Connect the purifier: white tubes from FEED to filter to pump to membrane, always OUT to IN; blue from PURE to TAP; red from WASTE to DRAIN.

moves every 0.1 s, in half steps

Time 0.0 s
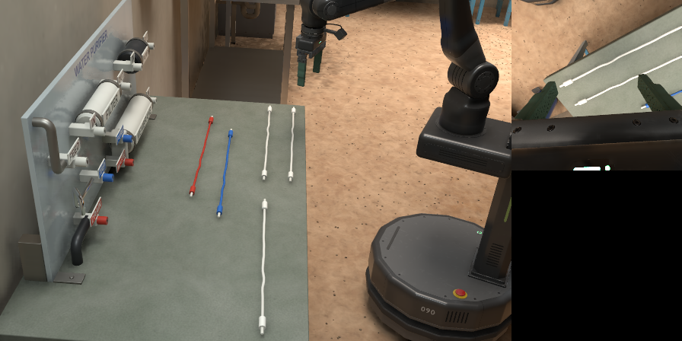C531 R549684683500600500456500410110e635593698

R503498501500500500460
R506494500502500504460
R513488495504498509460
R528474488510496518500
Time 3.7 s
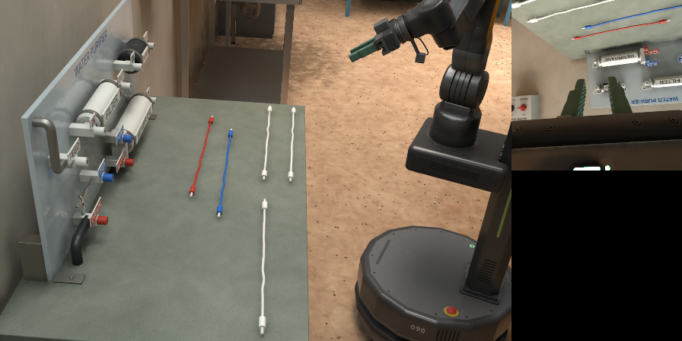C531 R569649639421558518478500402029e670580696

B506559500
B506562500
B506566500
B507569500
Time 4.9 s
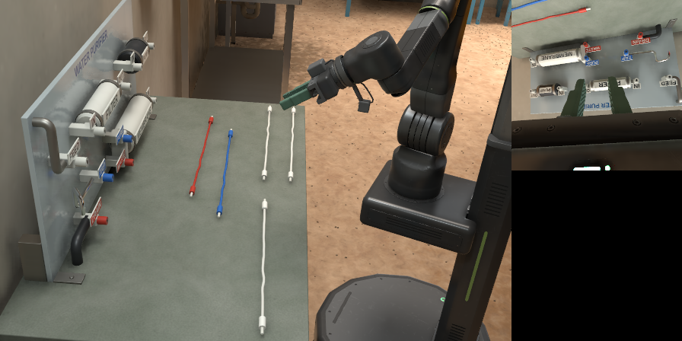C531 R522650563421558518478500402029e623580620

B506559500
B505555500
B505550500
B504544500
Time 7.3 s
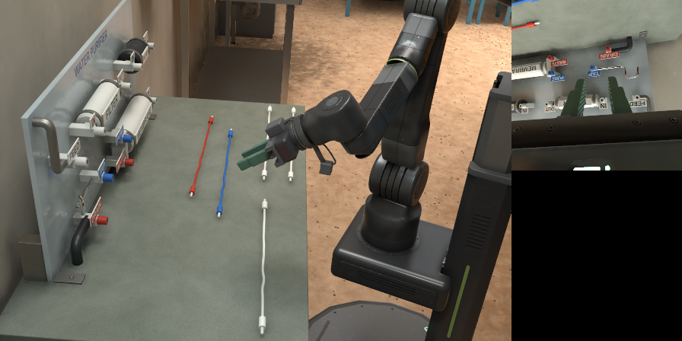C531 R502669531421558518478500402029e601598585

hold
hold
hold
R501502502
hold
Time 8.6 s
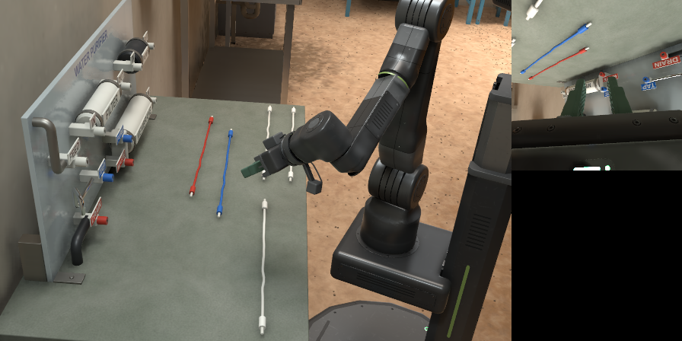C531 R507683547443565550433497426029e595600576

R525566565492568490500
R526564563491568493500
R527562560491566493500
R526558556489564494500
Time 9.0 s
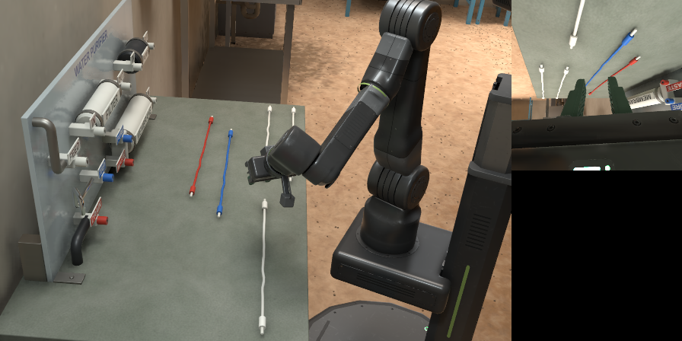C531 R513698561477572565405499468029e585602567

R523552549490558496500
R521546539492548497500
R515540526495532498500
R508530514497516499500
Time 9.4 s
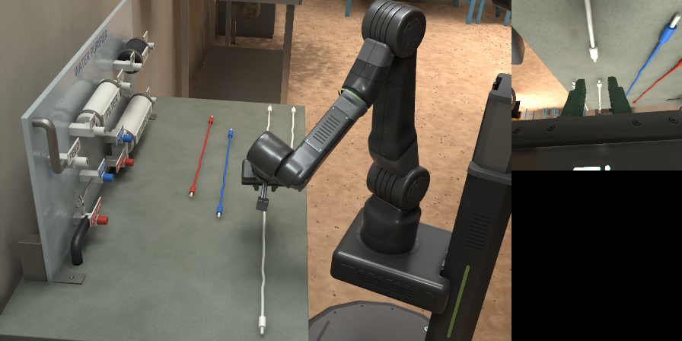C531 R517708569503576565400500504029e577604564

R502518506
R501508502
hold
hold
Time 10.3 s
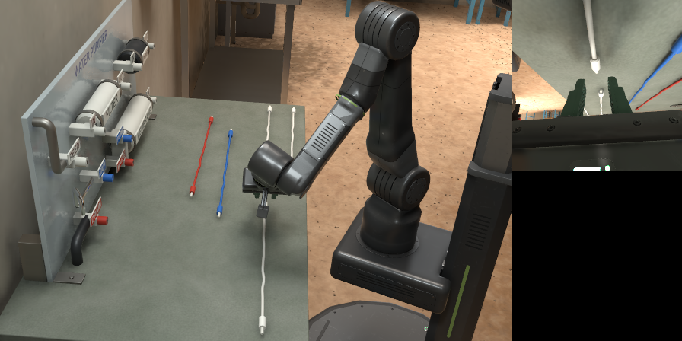C531 R517717573501577564400499502029e573605562

R500540504
R501528502
R503516501
R501508502
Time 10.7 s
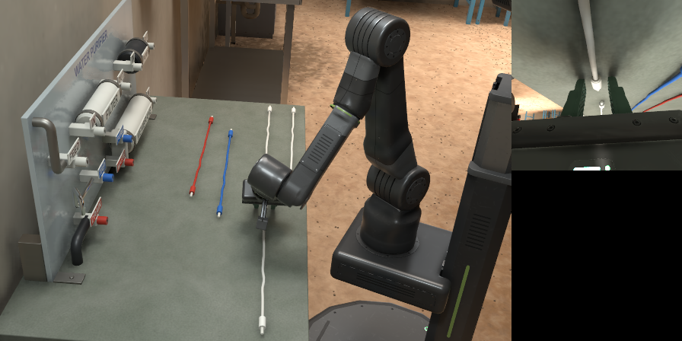C531 R517724574501576565400500502029e569607559

hold
hold
R503498501500500500470
hold
R501500502
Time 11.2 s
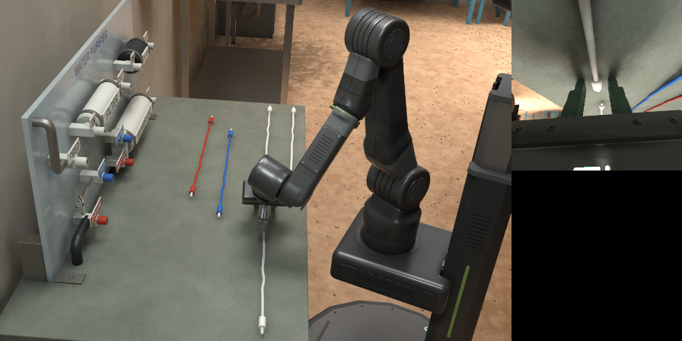C531 R517724574501576565400500502019e568608559

hold
hold
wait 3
R501486502
R496468500500496500500
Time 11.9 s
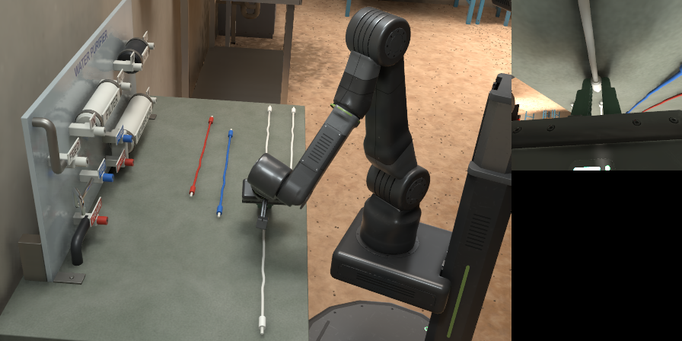C531 R517722574501576565400500502012e569607559

R474448494499482498500
R446434486499468498500
R423428476499456498500
R407426469499448498500
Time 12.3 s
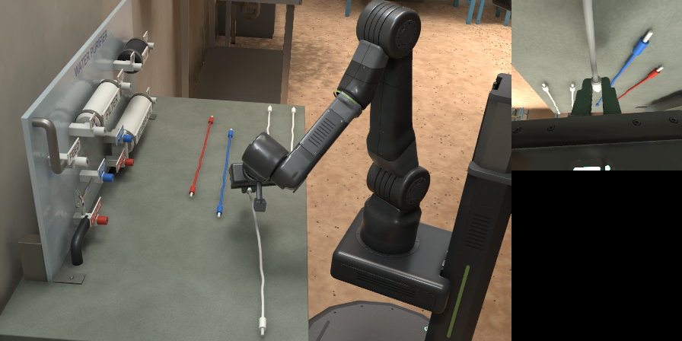C531 R504708569485577562403501475012e575605564

R397430467497446497500
R394434464495446498500
R392436460495448498500
R394436460495448498500
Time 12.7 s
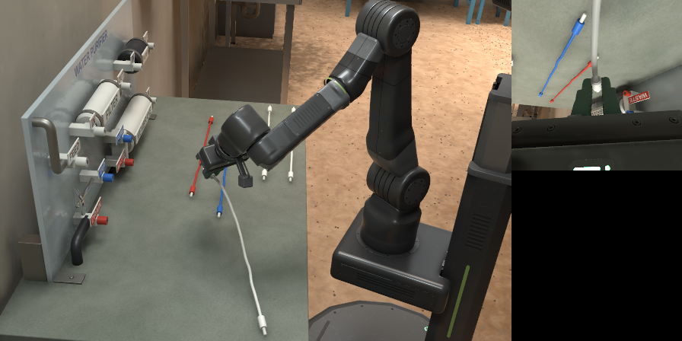C531 R481694561465580549420502440012e575604566

R399436460496444500500
R406432461496442502500
R415428462499440503500
R424424463500438504500
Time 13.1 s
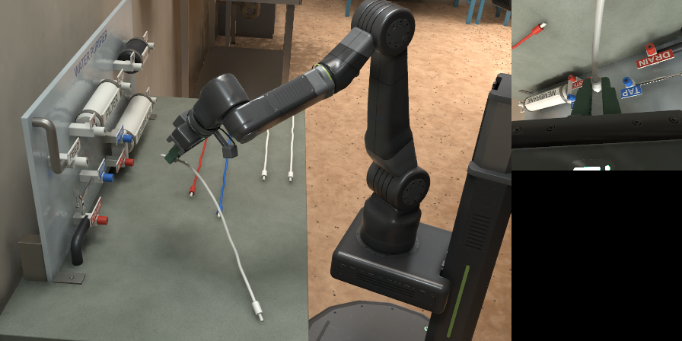C531 R461679552448580529453501412012e572605567

R433422465500440506500
R439426469499442509500
R445440477499452509500
R451458486500468506500
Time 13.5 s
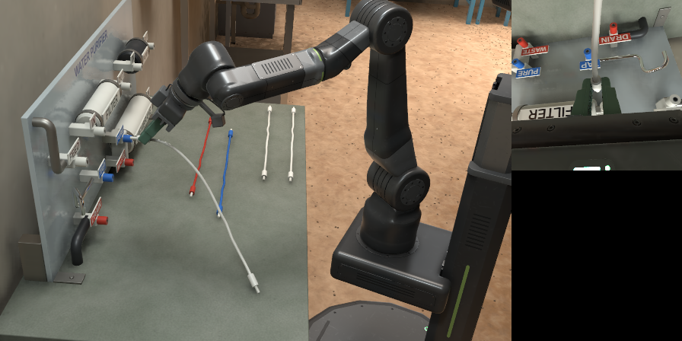C531 R447664546436577506490499401012e572605569

R458478494501484502500
R471494499500494500500
R488498503
R497498503
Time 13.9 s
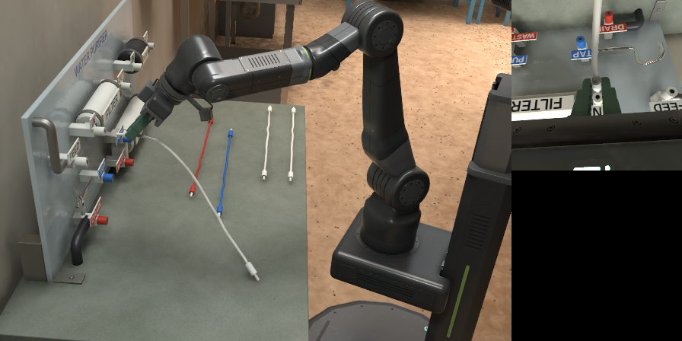C531 R442663546436577503495500400012e567606568

hold
hold
hold
hold
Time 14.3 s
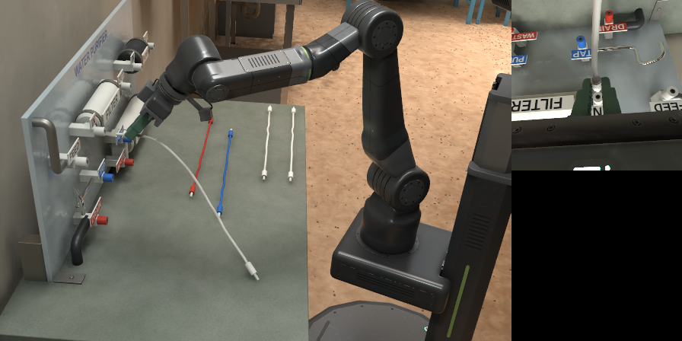C531 R442663546436577503495500400012e567606568

R504498500
R506496500
hold
hold
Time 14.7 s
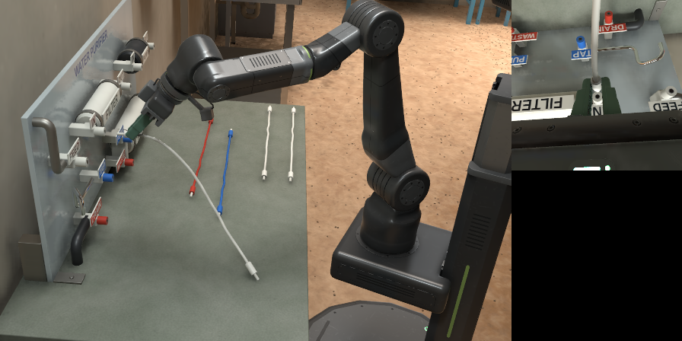C531 R442663545436577503495500400012e567606568

hold
R489498505
R477496507501500502500
R474496506
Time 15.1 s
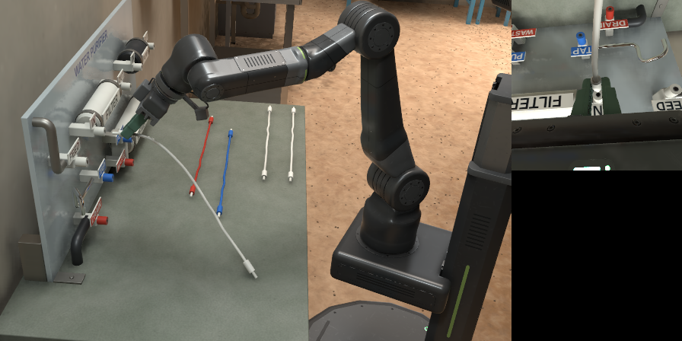C531 R439663546436576504495500400012e565607568

R478496505
R484498502
R487498501
R490496502
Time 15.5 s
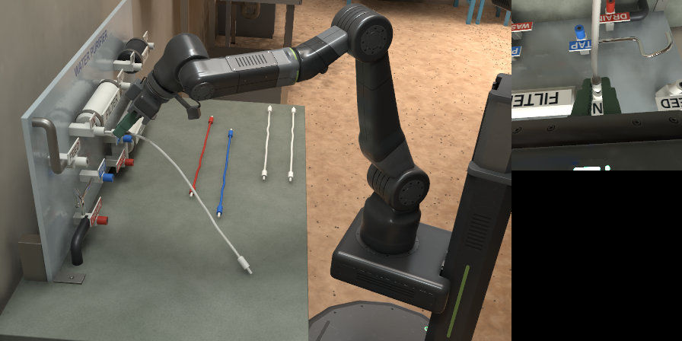C531 R435662546435576503495500400012e562608567

R493498503
R494500502
hold
hold
R493500503
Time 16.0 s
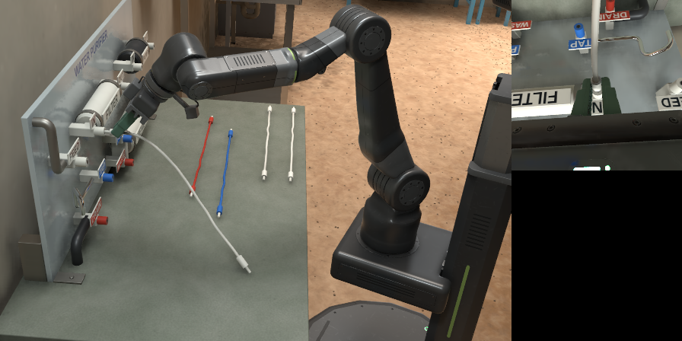C531 R434662546436576504495500400012e561609566

R486500504
R482500503499500503500
R482500503500500504500
R482500503500500506500
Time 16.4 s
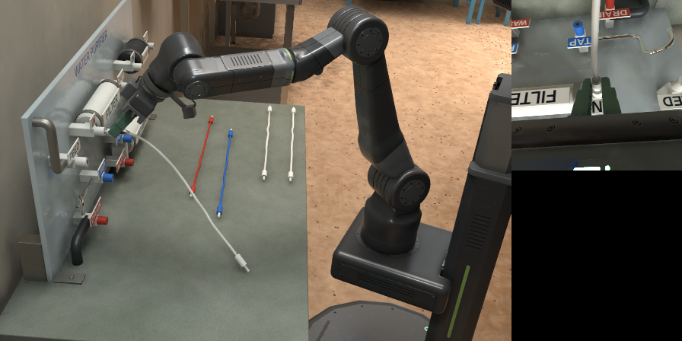C531 R433662547436576503495500400012e559609566

R476500504
R471500503499498509500
R469502504
hold
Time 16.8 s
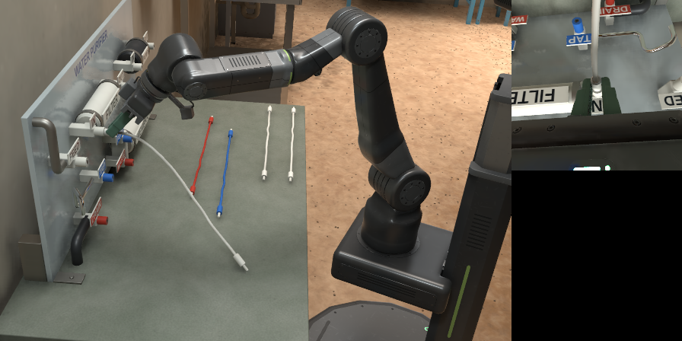C531 R432662547435576503495500400012e558610566

R476500504
hold
R476502504501500508500
hold
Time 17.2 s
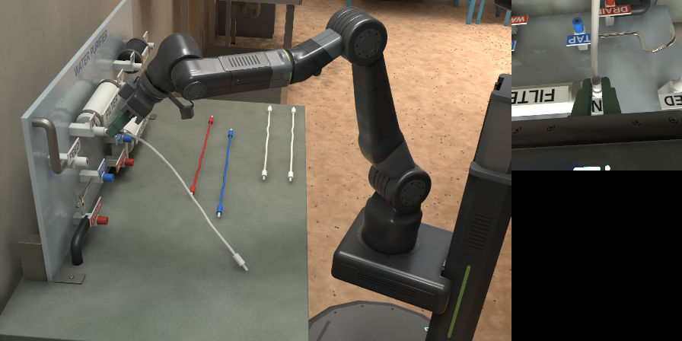C531 R431662547435576503495500400012e558610566

hold
R482500503500500504500
R490500502499500503500
R496500502501500502500
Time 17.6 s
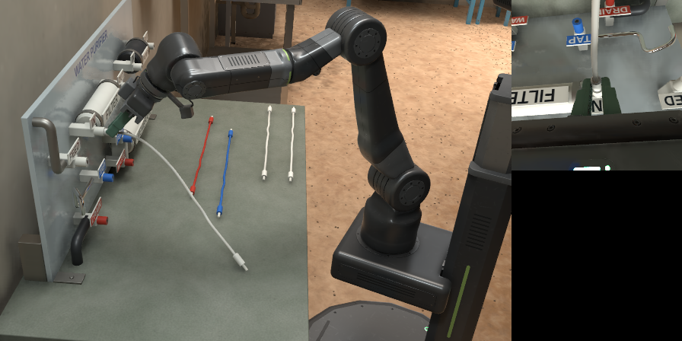C531 R431662547435576503495500400012e558610566

R501500502500500500500
R503498503
hold
R505500502
hold
R505498502
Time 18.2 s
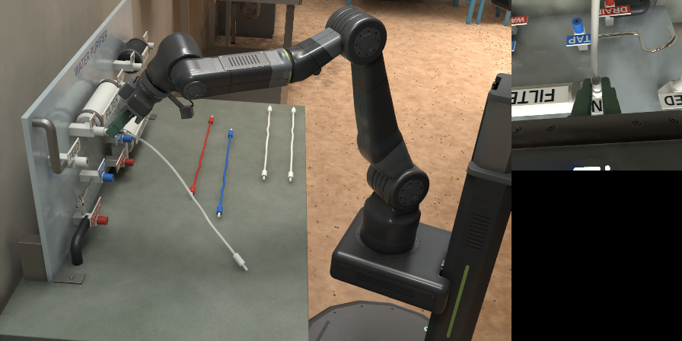C531 R431662547435576503495500400012e559609566

hold
R505500502500500500518
R503500503
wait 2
R503498501
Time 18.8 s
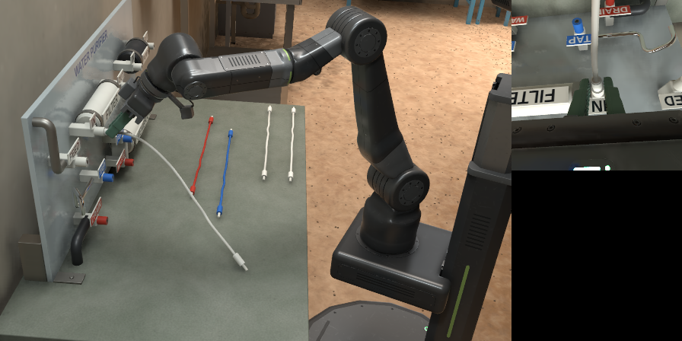C531 R432662547435576503495500400029e559609566

hold
R503498501
hold
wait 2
R511488500
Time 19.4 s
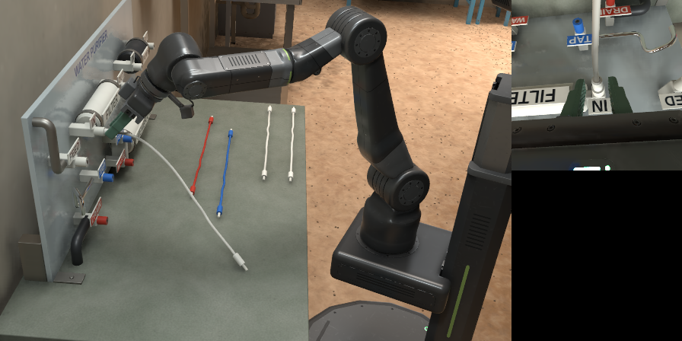C531 R432662547435576503495500400030e559609566

R523476499500498500500
R546464490503488497500
R566462477507474491500
R575480462512456486500
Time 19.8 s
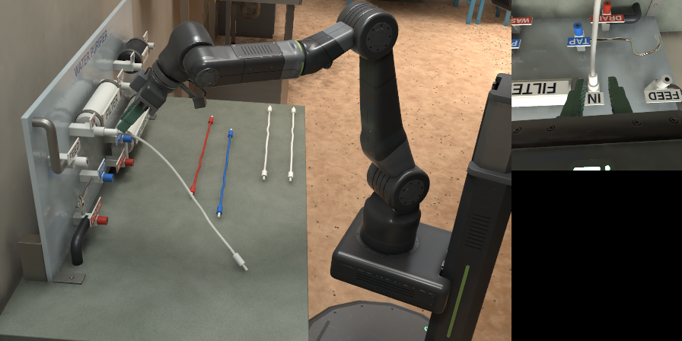C531 R440656544438578499505502400030e566606568

R578506452515442483500
R576528453516436482500
R573540457517434484500
R571550462518432486500
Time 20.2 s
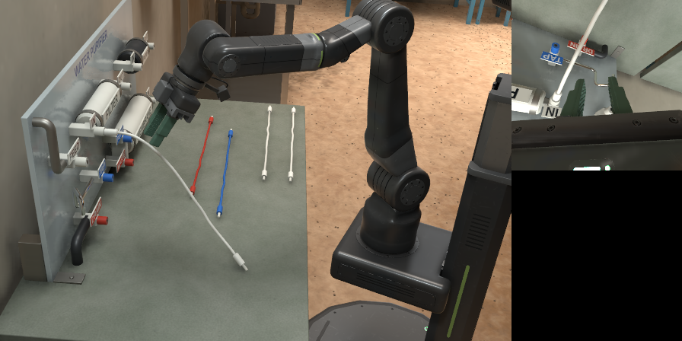C531 R456661534452586483549511414030e573604570

R570556464519432488500
R569560467517432489500
R569562469518432490500
R568564471518432492500
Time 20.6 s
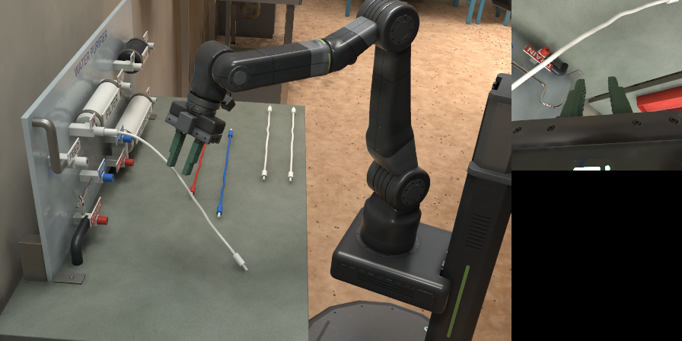C531 R471674526470592475586515451030e575604570

R568564471517430493500
R570564471517430493500
R569562473515430494500
R569560473515430494500
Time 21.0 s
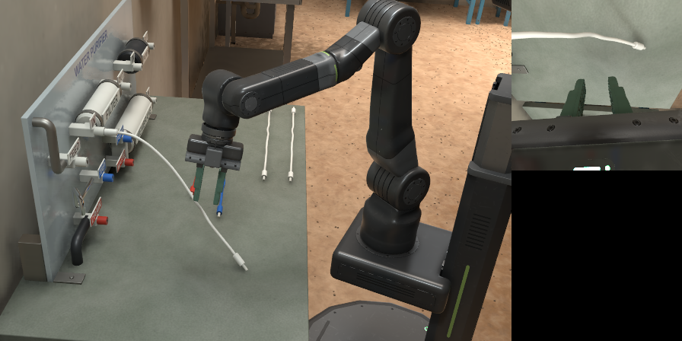C531 R486688519488596476599513503030e575604567

R570558475515430494500
R570554475515430494500
R566550477514432492500
R554544484512442493500
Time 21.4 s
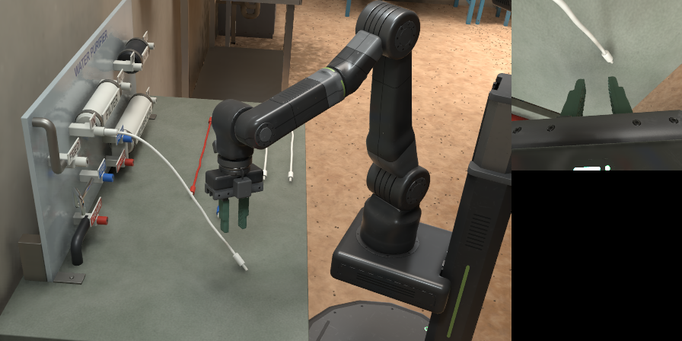C531 R501701514503599485584505554030e574605562

R541538489510456494500
R521528498506474498500
R504522505502490499500
R497512508
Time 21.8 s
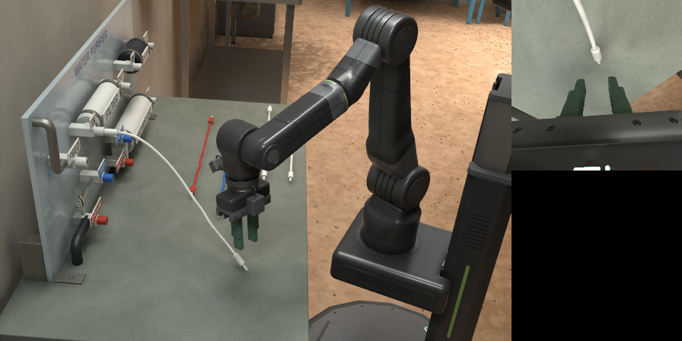C531 R506708513508599491570500571030e572606559

R497504503500500500500
R501498502
hold
hold
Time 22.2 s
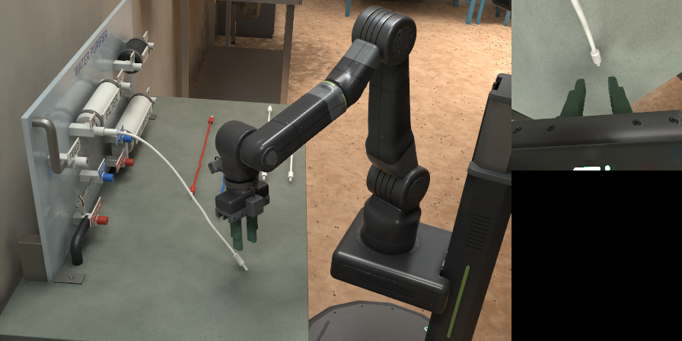C531 R506708513509599491570500571030e572606559

hold
R498500501
hold
hold
hold
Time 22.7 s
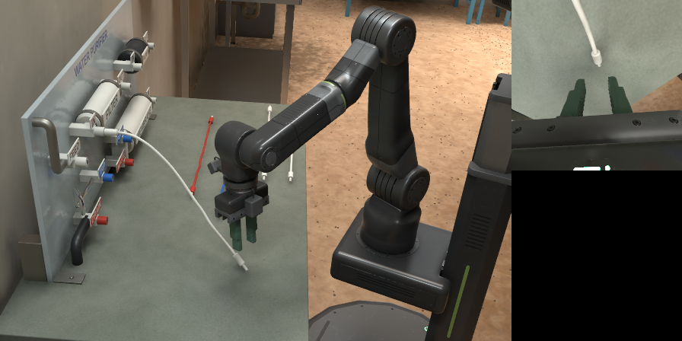C531 R505708513509599491570500571030e572607559

R503518503503488503500
R504540505505478507500
R498548510504482505500
R489544515
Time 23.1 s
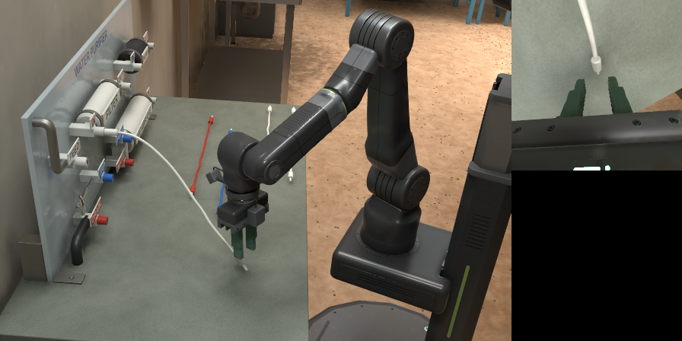C531 R505715514507600495562500578030e570608556

R485534515501498502500
R488522512
R492512508
R498506505
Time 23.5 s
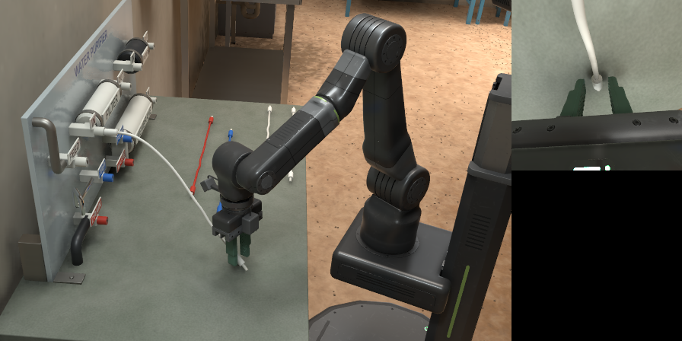C531 R502721516506600495561500579030e566609555

hold
hold
R500498500500500500470
hold
hold
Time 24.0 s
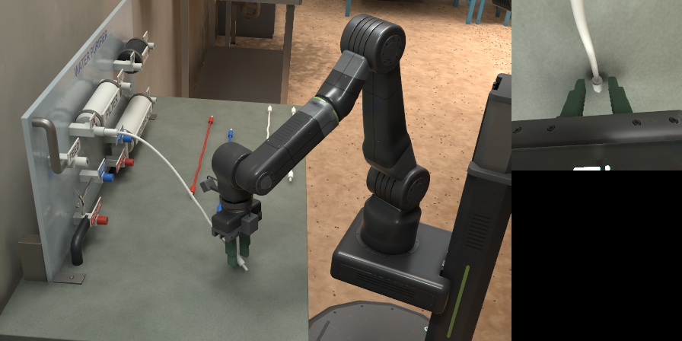C531 R502721516506600496561500579024e566609555

hold
hold
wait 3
R501486502
R498472501498502501500
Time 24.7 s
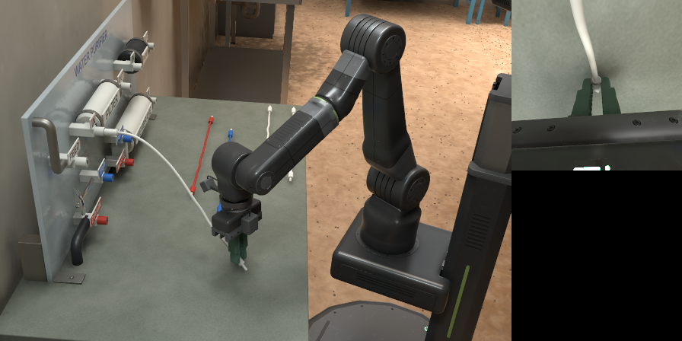C531 R502720516506600496561500579012e566609555

R488460498494520500500
R475454493490542502500
R464452491488556503500
R459454491486564504500
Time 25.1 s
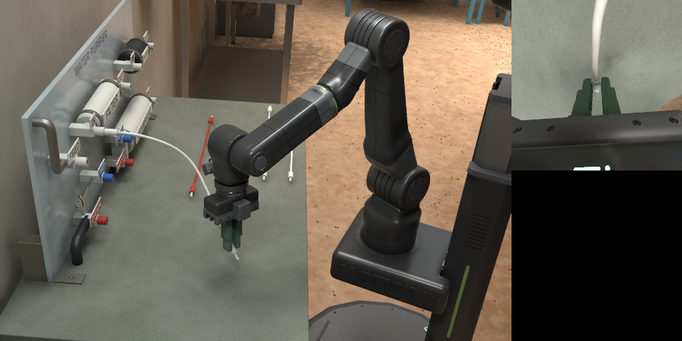C531 R497711515502599488580505559012e568608558

R455454491484568504500
R450456490485568506500
R449456491486566508500
R447454492484566509500
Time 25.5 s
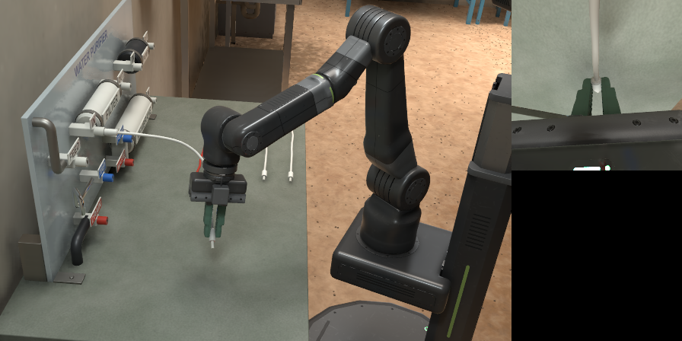C531 R487702512490597479598513512012e569607561

R446450495484566509500
R444450495484564509500
R443450498482564508500
R444450500482564508500
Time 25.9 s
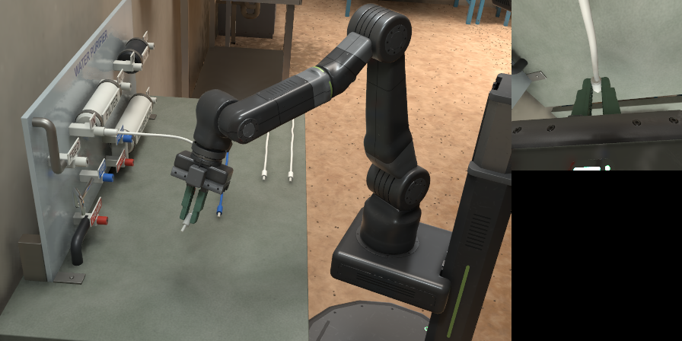C531 R474691511473593476591517462012e570606562

R445448499482562510500
R448448500482562510500
R449448502480562510500
R451448503481562512500
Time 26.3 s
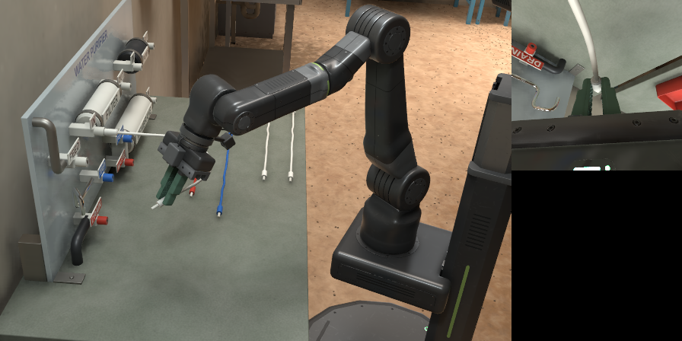C531 R462680511456588481562514423012e569607561

R454448504481562512500
R455450506481560512500
R456450508482560514500
R454452509485558515500
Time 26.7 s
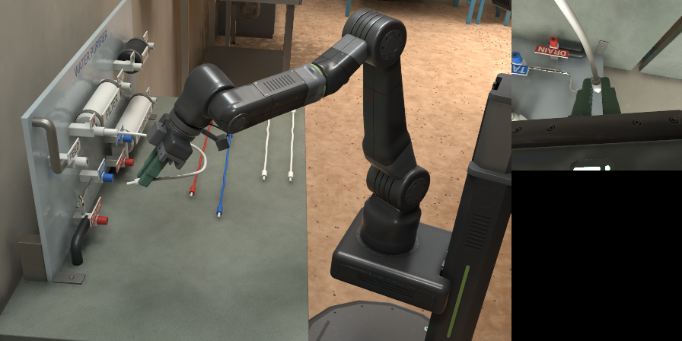C531 R452669512442581493521506402012e567608558

R454462509488546514500
R453474507491532510500
R461484505496518506500
R474494504
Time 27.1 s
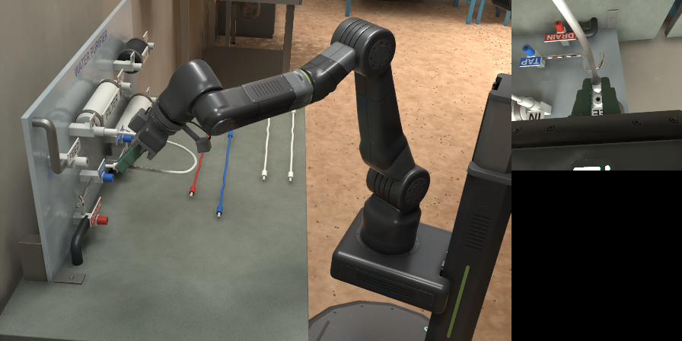C531 R442663513436577504495500400012e560612554

R486498504
hold
hold
hold
hold
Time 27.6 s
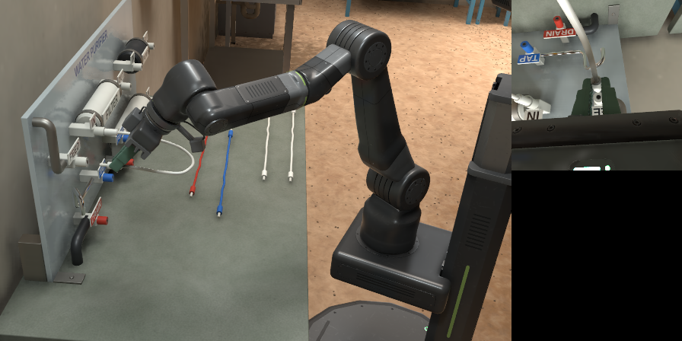C531 R440663513436577504494500400012e559613553

R492494501
R480492504499502498500
R476496504
R478498505
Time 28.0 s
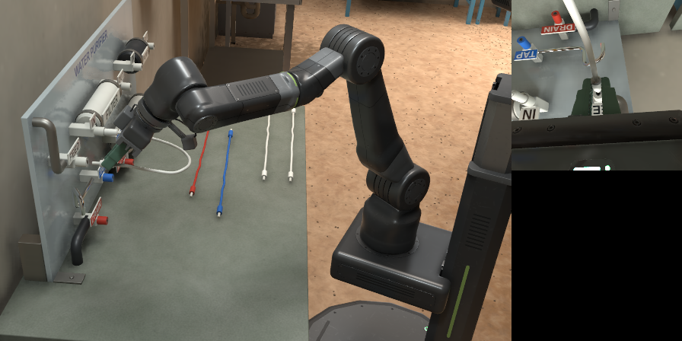C531 R436662514437577504493500400012e556615552

R484498502
R488496503
R490496502
R492498501
